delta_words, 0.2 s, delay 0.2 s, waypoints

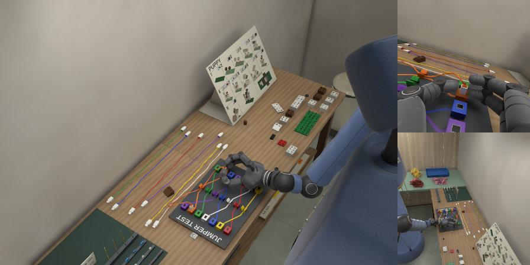R 90 1391 1241, -83 24 50, 47 -18 86, 17, tips 0 -21 159, 15 19 160, -15 19 160. Base. Camera 1445, -1 69 72, 100 1 0

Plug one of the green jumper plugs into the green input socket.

R right 9 up 24 near 7 open 2t500500501i500501500m500501500 B500501500
